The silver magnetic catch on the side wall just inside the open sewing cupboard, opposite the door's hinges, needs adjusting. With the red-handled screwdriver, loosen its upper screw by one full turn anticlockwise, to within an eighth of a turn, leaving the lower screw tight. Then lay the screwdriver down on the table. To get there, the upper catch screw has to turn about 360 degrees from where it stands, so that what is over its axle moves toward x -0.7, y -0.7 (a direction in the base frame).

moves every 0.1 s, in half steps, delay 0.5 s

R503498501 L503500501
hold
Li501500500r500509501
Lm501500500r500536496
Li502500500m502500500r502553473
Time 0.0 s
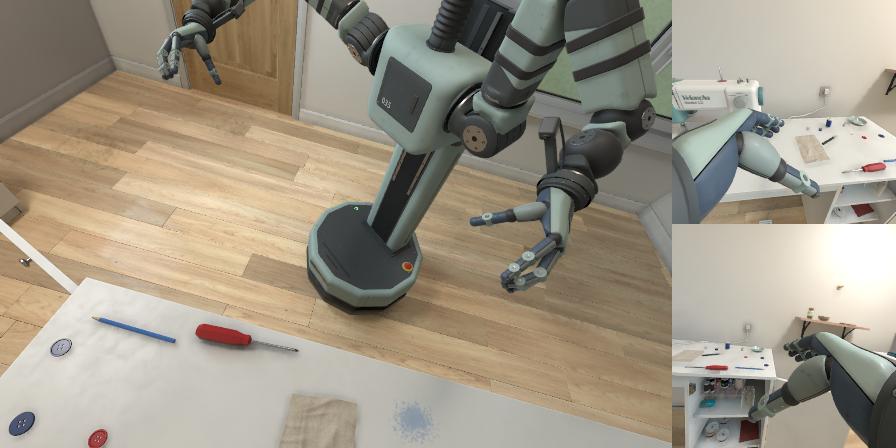C550 R441580404536560428439456433081t513490603i518589604m503590605r489590602e476549514 L562571309421560488495513599081t513510603i518411604m503411605r489410602e580506380

Lr502543457
Lr502520463
Lr501504481
hold
Lr500500496
L502500499r500499497
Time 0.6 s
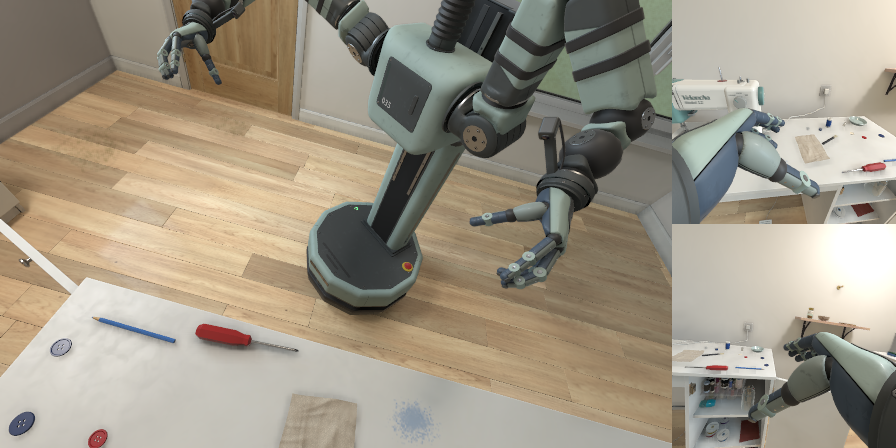C550 R441580404536560428439457433081t513490603i518589604m503590605r489590602e476549514 L562571309421560488495513599081t513510603i519411604m505411605r490457587e580506380

L501504497502500499500
L498510495502502495500e496502495
L493518490503502492500r500500499e495502494
L491524484504502489500e493504490
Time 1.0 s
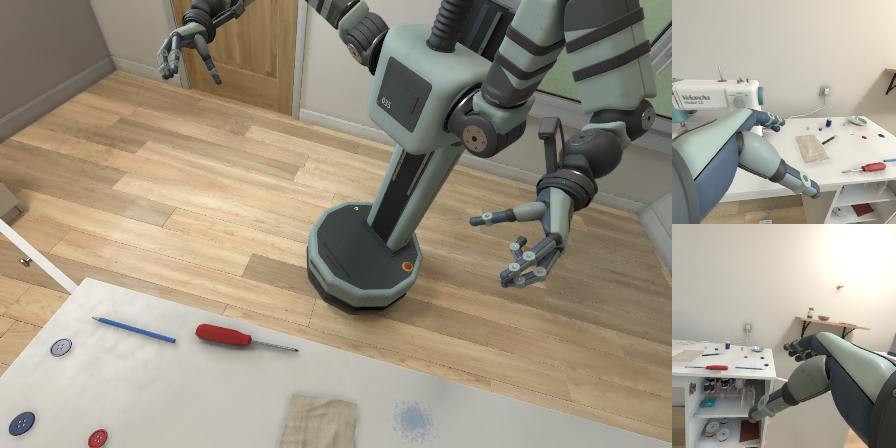C550 R441580404536560428439457433081t513490603i518589604m503590605r489590602e476549514 L562571309421560488495513599081t513511603i520411604m505411605r492467559e580506380

L486530478505504487500e491506484
L480534476506506484500e488506483
L474538472504506480500e485506482
L470540468503504479500e485508481
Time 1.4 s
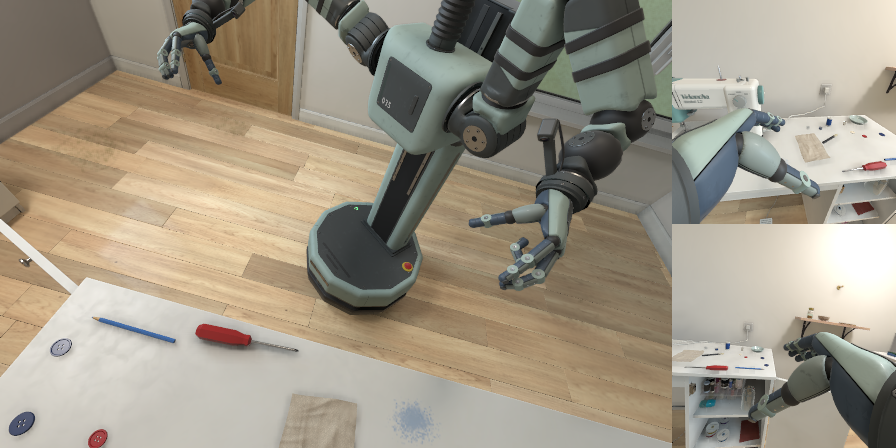C550 R441580404536560428439457433081t513490603i518589604m503590605r489590602e476549514 L561573308422562490496512599081t513511603i520411604m505411605r492466556e580507379

L461542463502506479500e483510477
L451540461500506480500e482512475
L441536459495506480500e480512476
L429530460492506482500e478514477
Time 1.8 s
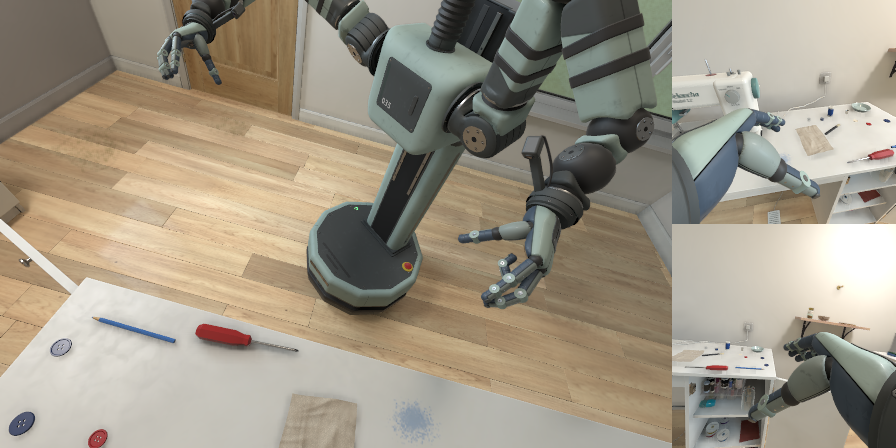C550 R441580404536560428439457433081t513490603i518589604m503590605r489590602e476549514 L558580304429570494501509600081t513511603i520411604m505411605r492466555e578508376

L416524461489506485500e478516475
L405516464487506491500e478518475
L394508469485506496500e479518472
L384504478483506497500e477520473
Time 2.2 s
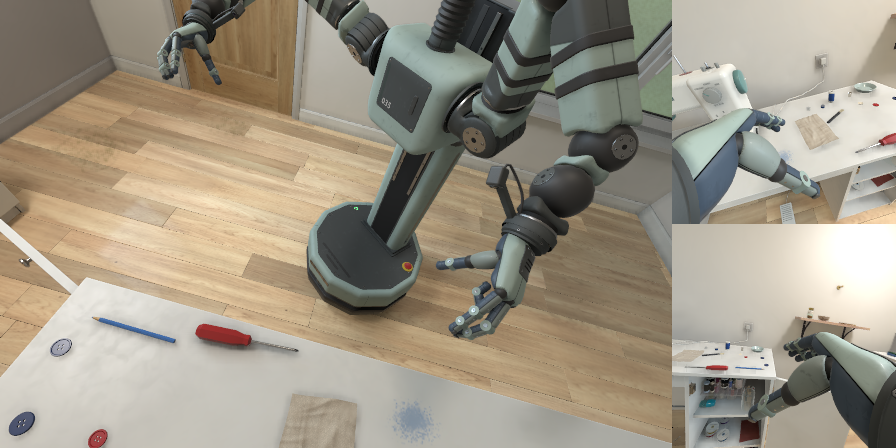C550 R441580404536560428439457433081t513490603i518589604m503590605r489590602e476549514 L548589296440580498506507600081t513511603i520411604m505411605r492466555e575510371

L377500490480510496500e475522474
L375500505478514495500e475526474
L378502516477516493500e472528473
L385500526476514491500e473528470
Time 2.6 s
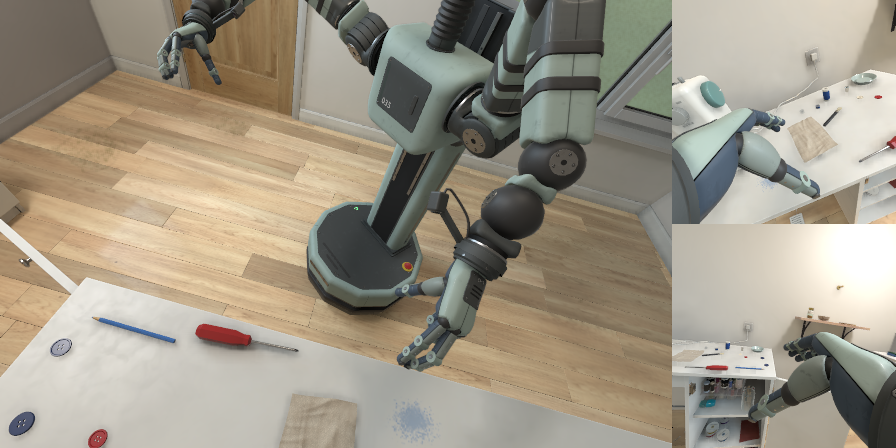C550 R441580404536560428439457433081t513490603i518589604m503590605r489590602e476549514 L530594288448585494512514598081t513511603i520411604m505411605r492466555e571513365

L392496529479512492500e475530470
L406490530483508497500e478532471
L420484528486504498500e480532472
L432478524488500499500e484532470
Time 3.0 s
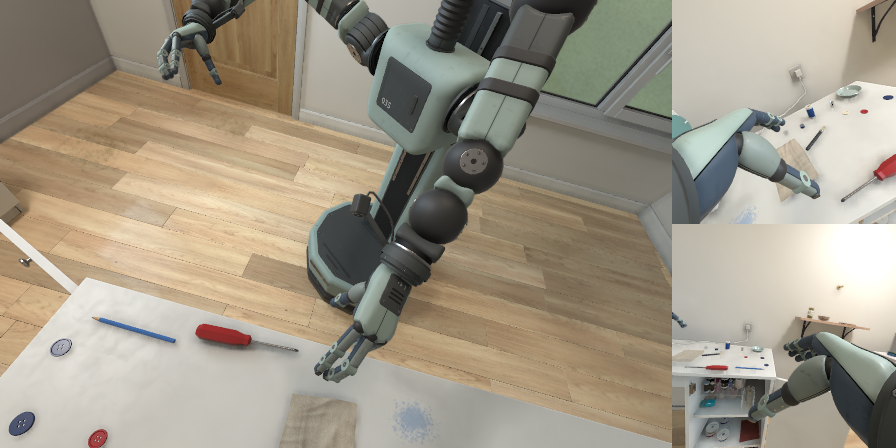C550 R441580404536560428439457433081t513490603i518589604m503590605r489590602e476549514 L504594287450585486520527594081t513511603i520411604m505411605r492466555e566518360

L446476522491496500500e485532472
L460474518496494500500e488530473
L471474513500492500500e489528476
L482474508502490499500e490526478
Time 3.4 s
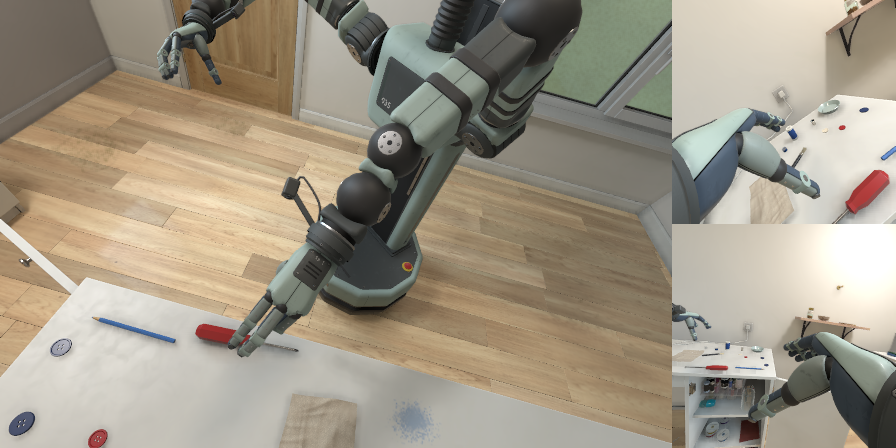C550 R441580404536560428439457433081t513490603i518589604m503590605r489590602e476549514 L482594292452585478529539588081t513511603i520411604m505411605r492466555e562524354

L492478506502490499500e491524480
L499480503504490500500e493522484
L504484500506490499500e493520485
L509486500505490498500e494518487
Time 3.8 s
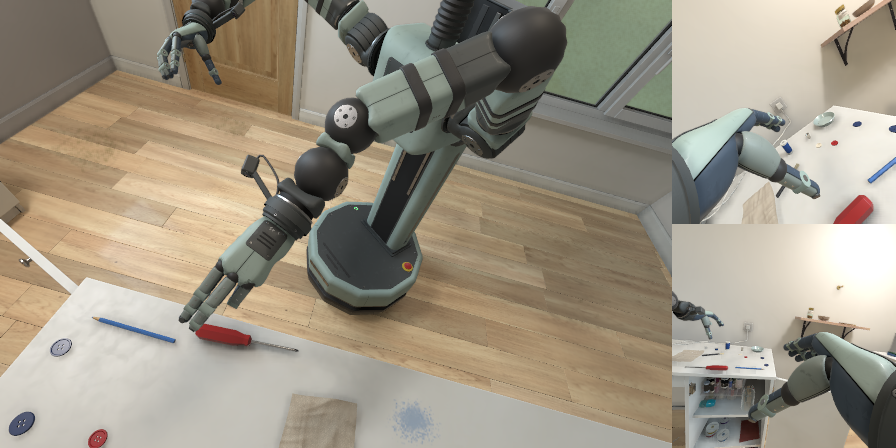C550 R441580404536560428439457433081t513490603i518589604m503590605r489590602e476549514 L471588297453584473526543586081t513511603i520411604m505411605r492466555e560529349

L509488500505492498500e493516490
L509492500505494498500e494514492
L508494498504494498500e496510495
L508496498e497508497
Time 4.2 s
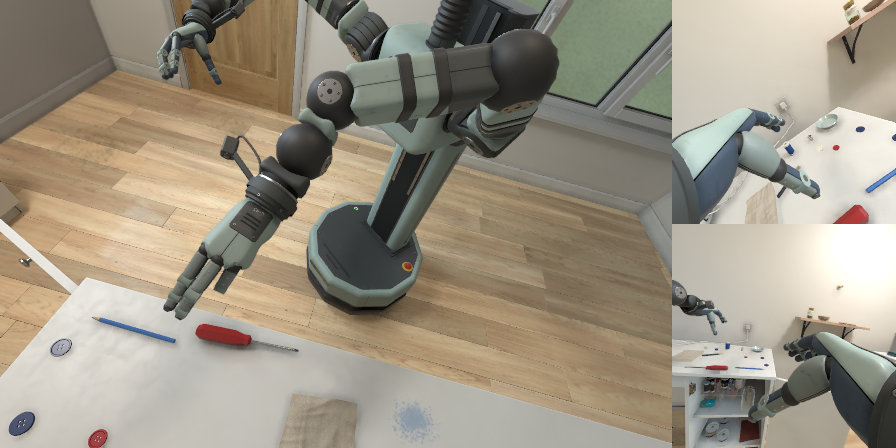C550 R441580404536560428439457433081t513490603i518589604m503590605r489590602e476549514 L469584297456585471520540589081t513511603i520411604m505411605r492466555e559533345

hold
hold
hold
hold
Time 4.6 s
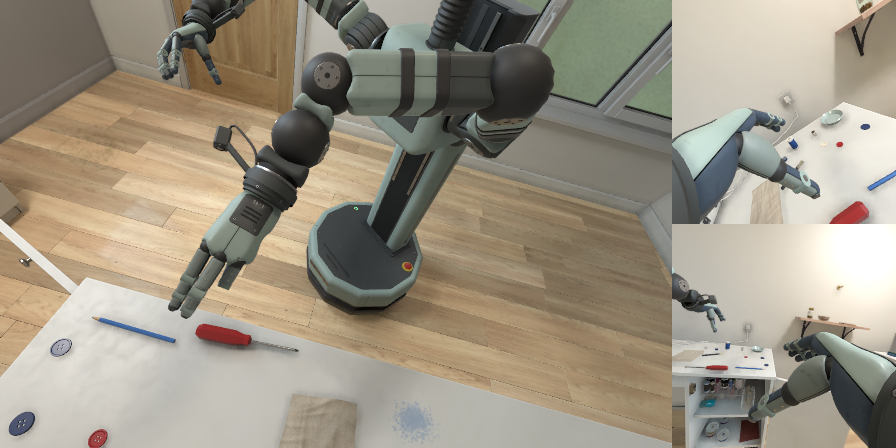C550 R441580404536560428439457433081t513490603i518589604m503590605r489590602e476549514 L470582297459587472516536592081t513511603i520411604m505411605r492466555e559535344

hold
hold
hold
L505498502
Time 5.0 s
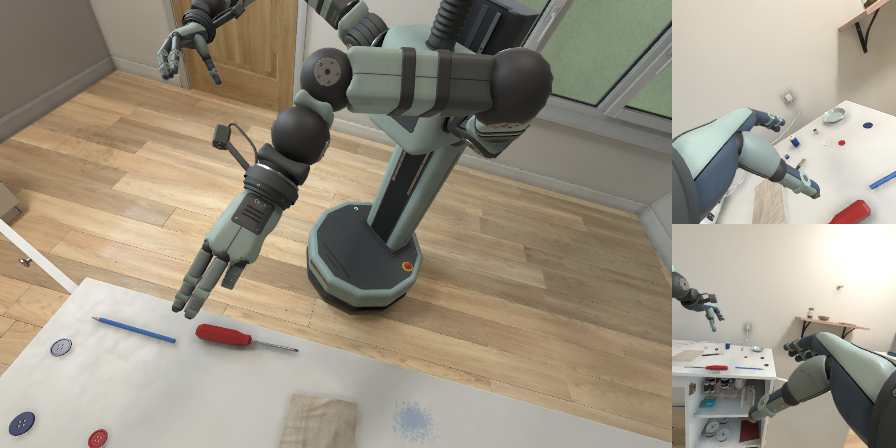C550 R441580404536560428439457433081t513490603i518589604m503590605r489590602e476549514 L471582297460587472515536592081t513511603i520411604m505411605r492466555e559536343

hold
L504498500
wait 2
R502502499 L504502498
R503510501e498512495 L504512498e496514500
R503524501e498526496 L503526501e496530500
R503538501e498540496 L503538501e496542500
R502548499e496546495 L503548501e496548500
R502554499e496548495 L502554499e495550498
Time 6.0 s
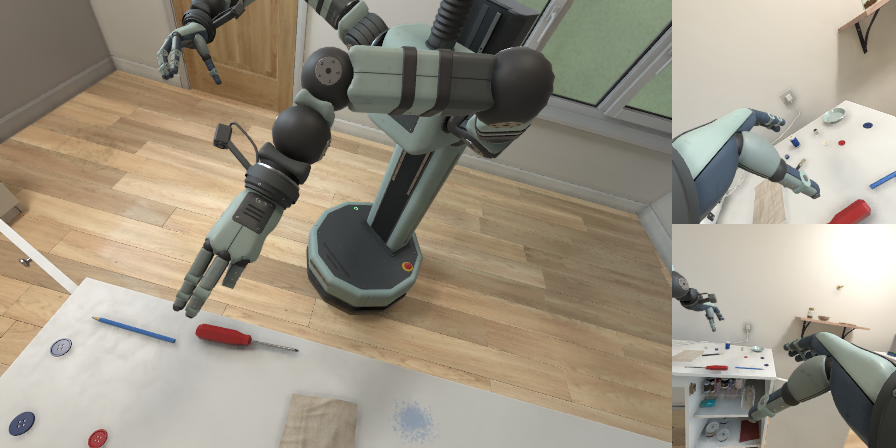C550 R441580404536560428439457433081t513490603i518589604m503590605r489590602e476549514 L471582297460587472515536592081t513511603i520411604m505411605r492466555e559536343

R504544500e496544495 L503546501e496548500
R504542500e498542496 L503542501e497546499
R503538501e498542496 L504538500e498544501
R502538499e498542496 L503540501e496544502
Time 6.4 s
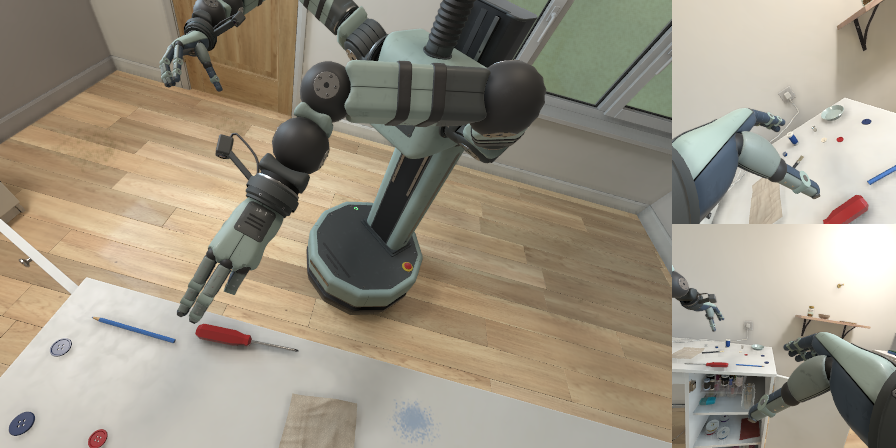C550 R441586405536560428439457433081t513490603i518589604m503590605r489590602e475556514 L471588297460587472515536592081t513511603i520411604m505411605r492466555e559543343

R502538499e498542496 L503540501e496544502
R503542501e498544496 L503544501e496546500
R503542501e498542496 L504542498e497546499
R503540501e498542496 L502540499e496546500
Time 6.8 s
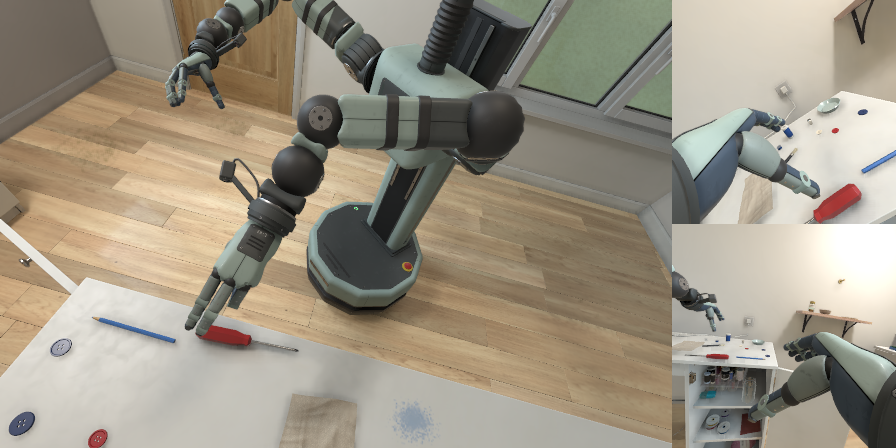C550 R441597404536560428439457433081t513490603i518589604m503590605r489590602e475566514 L471599297460587472515536592081t513511603i520411604m505411605r492466555e559552343

R502540499e498542496 L502540499e496544502
R502540499e498542496 L503542501e496544502
R503536501e498540496 L503534501e498542501
R503524501e502536499 L503524501e499538503
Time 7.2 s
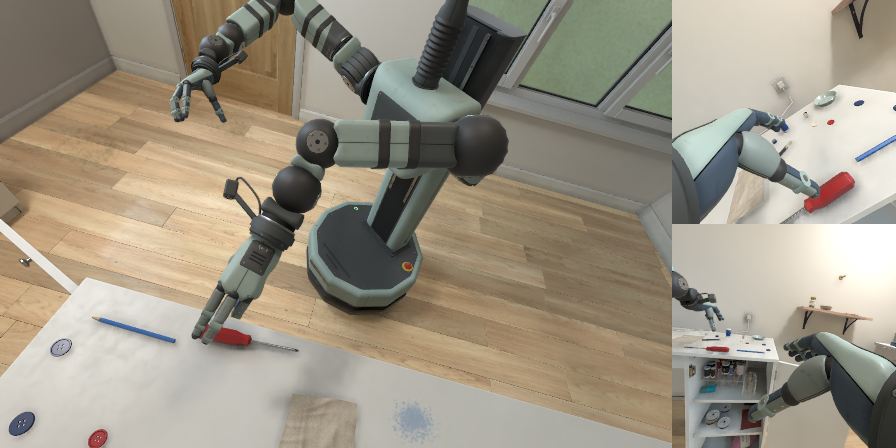C550 R441605404536560428439457433081t513490603i518589604m503590605r489590602e475575514 L471608297460587472515536592081t513511603i520411604m505411605r492466555e559561343

hold
hold
R504498500
hold
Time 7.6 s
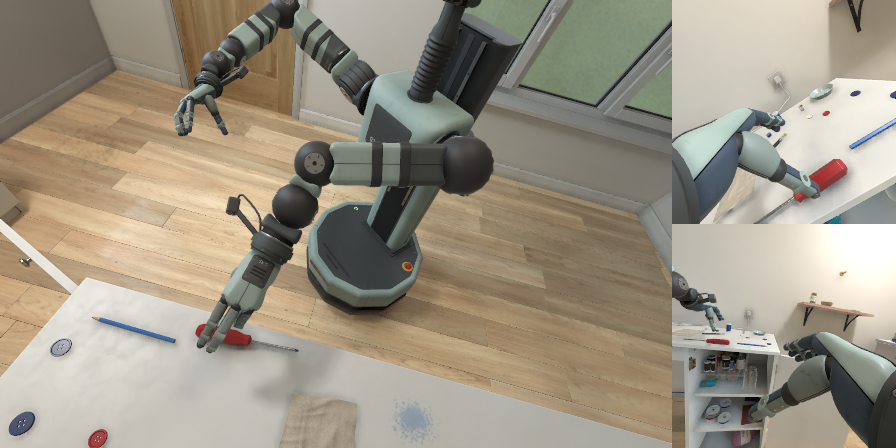C550 R441614404536560428439457433081t513490603i518589604m503590605r489590602e475583514 L471616297460587472515536592081t513511603i520411604m505411605r492466555e559570343

hold
L502504499t500499500i500504501m500501500
L502506499t500496501i500507501m500505500
L502510499502500499500t500492501i500510501m500508500
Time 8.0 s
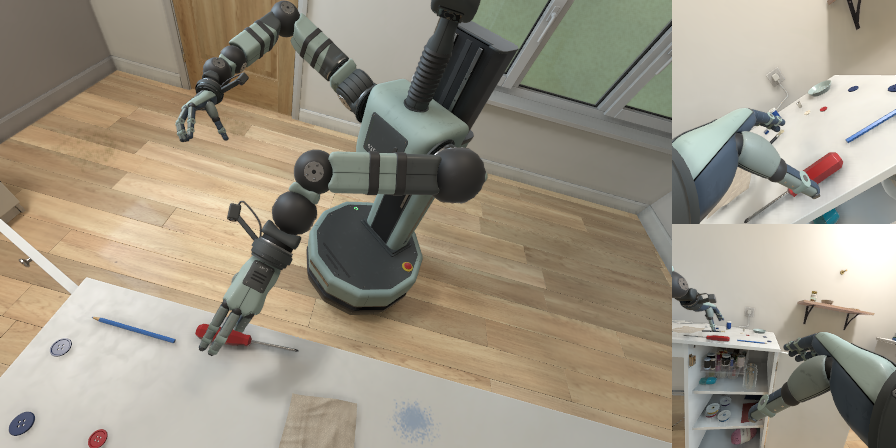C550 R441616404536560428439456433081t513490603i518589604m503590605r489590602e476586514 L471618297459587472515536592081t513511603i520411604m505411605r492466555e559572343

L503514501t500490501i500510500m500510500
L503518501502500499500t500489500i500510500m500511500
L504522498504500498500t500489500i500511500m500511500
L504524498t500489500i500504500m500511500
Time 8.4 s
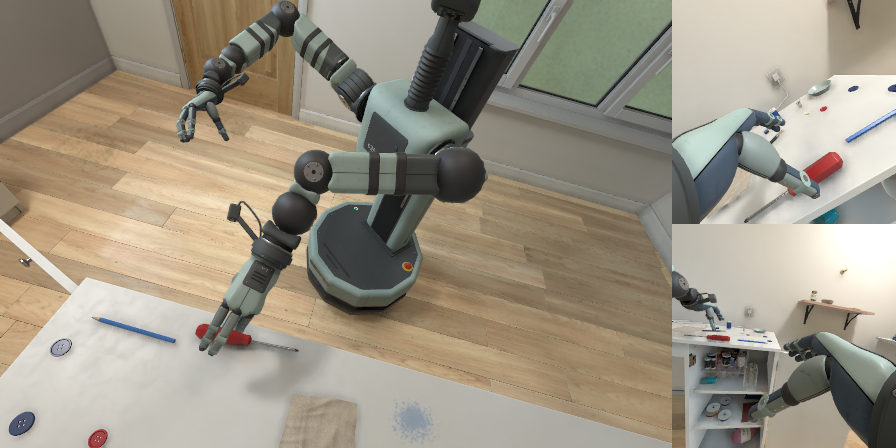C550 R441616404536560428439457433081t513490603i518589604m503590605r489590602e476586514 L471619297460587472515536592081t513510603i520414605m505411605r492466555e559572343

L502524499502500499500t500494500i500504500m500505500
L503522501502500499500t500495500i500504500m500505500
L503518501i500502500m500502500
L502516499t501486498i500506499m500507498r500500499
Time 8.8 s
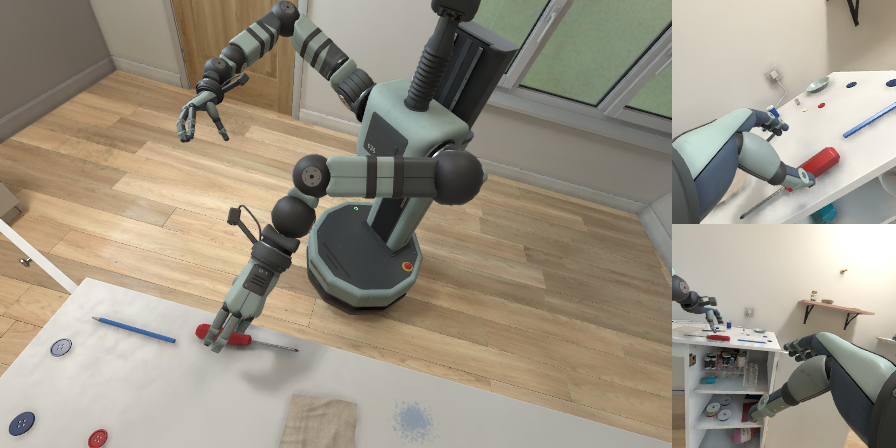C550 R441616404536560428439457433081t513490603i518589604m503590605r489590602e476586514 L471622297460588473515535592060t513498605i520427605m505424605r492466555e558574343

L502514499t500499500i500501500m500501500r500500501
L503514501r500500501
L503512501t499505501m500498501
L503510501
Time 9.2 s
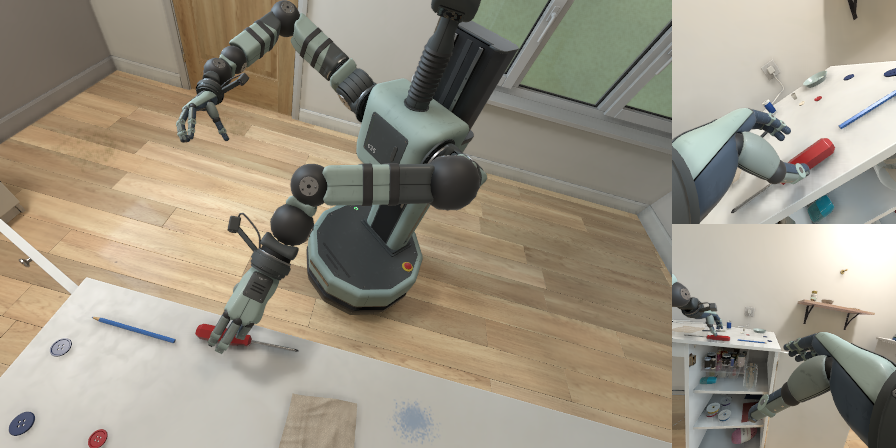C550 R441617404536560428439457433081t513490603i518589604m503590605r489590602e476586514 L471627297461589475515533593046t513490605i520432606m505431605r492466555e558575342

L502508499
L502506499
hold
L503500501
